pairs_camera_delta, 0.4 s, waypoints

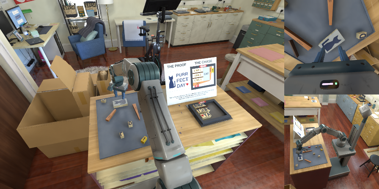R -157 13 941, -3 70 71, -94 -25 21, 44. Base. Camera 719, 0 -75 -67

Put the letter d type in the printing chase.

position x=-108 y=-9 z=+21 rotation rx=+0.6 ry=-5.3 rz=-4.6 | base forward=+0 left=+0 turn_left=+0.0
